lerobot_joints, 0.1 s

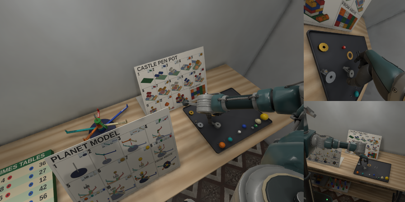R joints 74 76 -116 102 35 -74 98, 380 -503 53, -31 -21 -93, 57 -82 -1, 40, tips 15 9 125, 15 84 125, 6 44 74, -10 40 66, -22 39 60. Torso joints 745. Base. Head -24 50. Camera 123 -37 702, 59 -26 -77, -41 -91 0
{"j1.pos": 73.6, "j2.pos": 76.5, "j3.pos": -115.7, "j4.pos": 101.6, "j5.pos": 35.5, "j6.pos": -74.4, "j7.pos": 98.3, "grip.pos": 41, "thumb_x.pos": 15.2, "thumb_y.pos": 9.0, "thumb_z.pos": 124.5, "index_x.pos": 14.8, "index_y.pos": 83.9, "index_z.pos": 125.5, "middle_x.pos": 6.4, "middle_y.pos": 43.8, "middle_z.pos": 74.3, "ring_x.pos": -9.9, "ring_y.pos": 40.0, "ring_z.pos": 65.8, "little_x.pos": -21.5, "little_y.pos": 39.1, "little_z.pos": 59.6, "t1.pos": 744.9, "forward.pos": 0.0, "left.pos": 0.0, "turn_left.pos": 0.0, "pan.pos": -24.0, "tilt.pos": 49.9}

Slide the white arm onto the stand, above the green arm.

{"j1.pos": 72.9, "j2.pos": 83.9, "j3.pos": -114.6, "j4.pos": 105.8, "j5.pos": 32.4, "j6.pos": -66.3, "j7.pos": 102.8, "grip.pos": 41, "thumb_x.pos": 14.8, "thumb_y.pos": 9.3, "thumb_z.pos": 124.6, "index_x.pos": 14.8, "index_y.pos": 84.1, "index_z.pos": 125.5, "middle_x.pos": 6.4, "middle_y.pos": 43.8, "middle_z.pos": 74.5, "ring_x.pos": -10.0, "ring_y.pos": 40.1, "ring_z.pos": 65.3, "little_x.pos": -21.3, "little_y.pos": 39.6, "little_z.pos": 59.1, "t1.pos": 744.9, "forward.pos": 0.0, "left.pos": 0.0, "turn_left.pos": 0.0, "pan.pos": -24.0, "tilt.pos": 49.9}
